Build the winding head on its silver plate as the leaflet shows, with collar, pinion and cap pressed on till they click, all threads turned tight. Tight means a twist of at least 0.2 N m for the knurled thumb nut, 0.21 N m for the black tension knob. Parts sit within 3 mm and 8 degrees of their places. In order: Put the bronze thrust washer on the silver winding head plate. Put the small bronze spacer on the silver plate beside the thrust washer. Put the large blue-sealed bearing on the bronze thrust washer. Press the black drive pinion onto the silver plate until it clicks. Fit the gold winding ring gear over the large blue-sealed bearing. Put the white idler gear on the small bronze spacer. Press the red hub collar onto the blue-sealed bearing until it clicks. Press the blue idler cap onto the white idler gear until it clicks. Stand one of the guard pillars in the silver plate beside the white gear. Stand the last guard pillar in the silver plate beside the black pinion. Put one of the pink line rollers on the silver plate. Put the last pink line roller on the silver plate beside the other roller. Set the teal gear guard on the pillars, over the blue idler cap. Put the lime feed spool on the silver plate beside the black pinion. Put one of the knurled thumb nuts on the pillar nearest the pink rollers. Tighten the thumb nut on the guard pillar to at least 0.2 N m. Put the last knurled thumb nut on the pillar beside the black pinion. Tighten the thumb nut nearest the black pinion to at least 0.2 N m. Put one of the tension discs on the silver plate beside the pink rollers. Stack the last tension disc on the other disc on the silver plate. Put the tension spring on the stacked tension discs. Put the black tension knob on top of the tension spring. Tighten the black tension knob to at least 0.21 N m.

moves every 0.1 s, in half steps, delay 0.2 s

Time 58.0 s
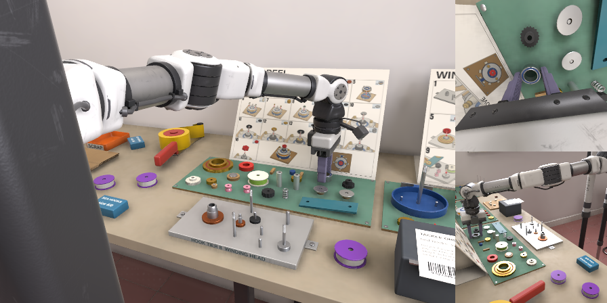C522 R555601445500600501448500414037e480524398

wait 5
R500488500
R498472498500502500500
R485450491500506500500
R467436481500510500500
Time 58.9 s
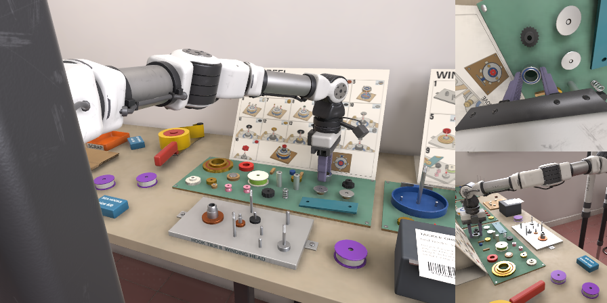C522 R555599445500600501448501415037e479523399

R437440467500512500500
R416456453500516500500
R401474444498518502500
R399484441498518502500
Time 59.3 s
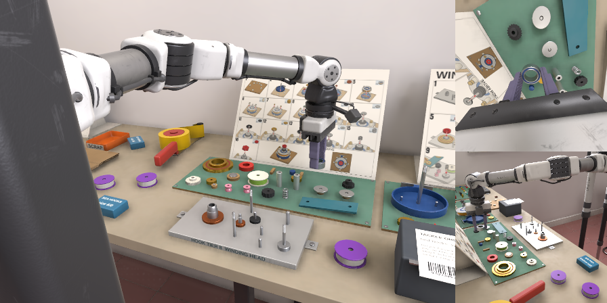C522 R541587437500600502440502420037e461513405

R398490441498518502500
R398492441498518502500
R398492441498520502500
R398492441498520500500
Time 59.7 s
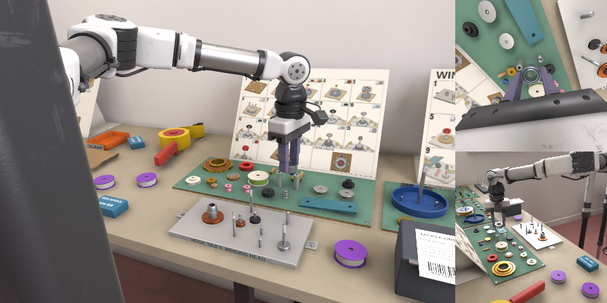C522 R523586427500600501431501428037e438507406

R397492443498520500500
R397492443498520500500
R399492441500520502500
R401498442500518502500
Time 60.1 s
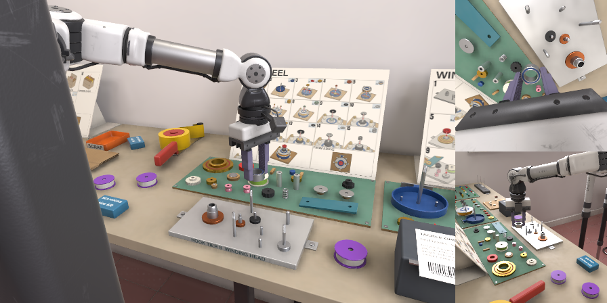C522 R499584413500600501420501439037e416502401

R410512448498516502500
R427528457498516500500
R456534475498514500500
R484530491500510500500
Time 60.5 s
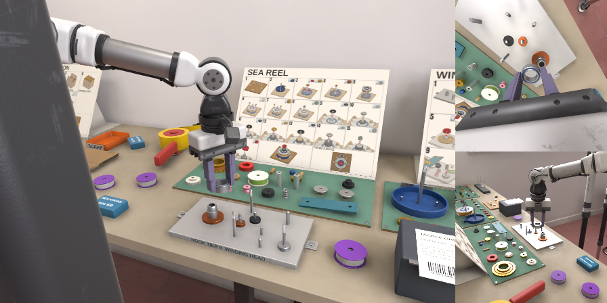C522 R484586404500600500415500448037e399500394

R496518499
hold
R500500500
hold
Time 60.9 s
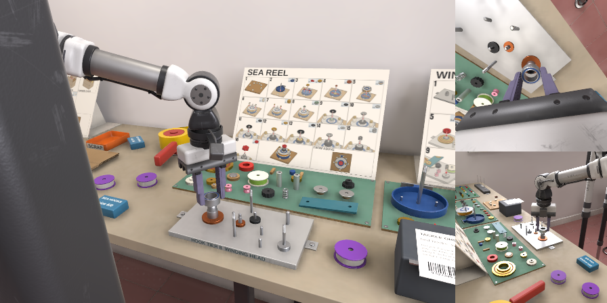C522 R482590403500600500412500452037e397502393

hold
R500502500
R500504500
R500508500
R500510500
R500512500
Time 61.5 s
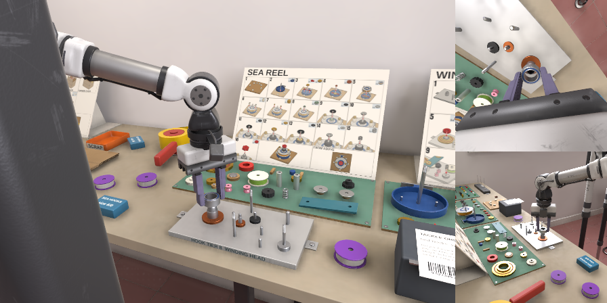C522 R482591403500600500412500452037e397503393

R500512498
R500512498
R500512500
R500512502
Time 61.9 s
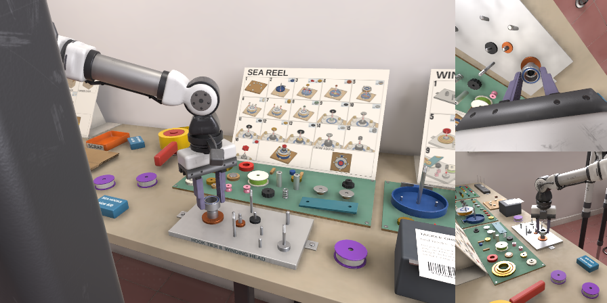C522 R482593403500600500412500452037e398504394

R500512500
R500510500
R500510500
R500512500
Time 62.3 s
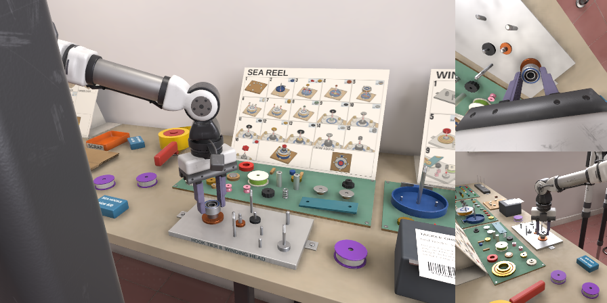C522 R482596403500600500412500452037e398506394

R500514500
R500512500
hold
hold
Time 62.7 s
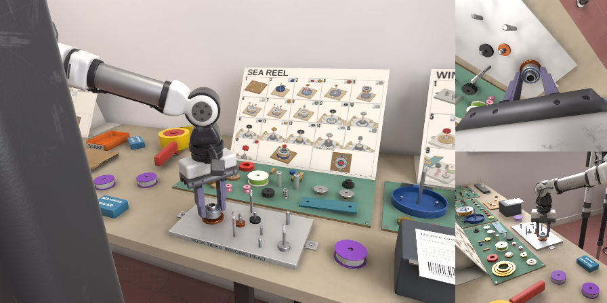C522 R482598403500600500412500452037e398507395

R500500500500500500510
R500500500500500500508
hold
hold
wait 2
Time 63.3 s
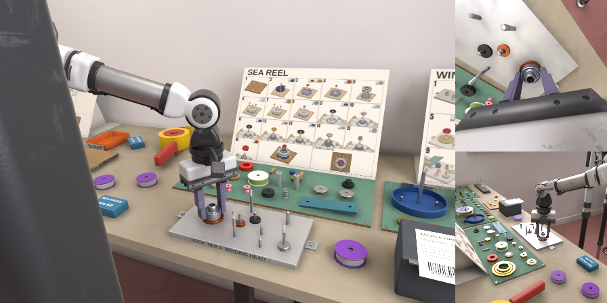C522 R482599403500600500412500452045e399507395

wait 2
R500488500
R502472500
R509448504
R519430508
R546424517
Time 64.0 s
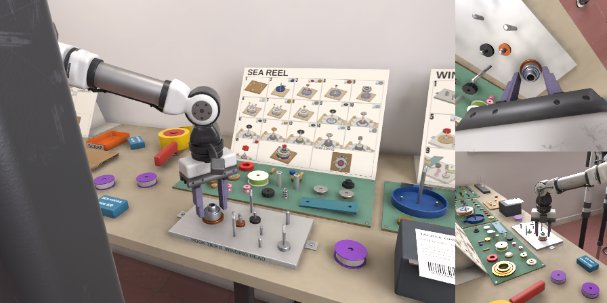C522 R483593403500600500412500452045e398504394

R570434526
R591456532
R601478536500500500485
R607496537500500500500
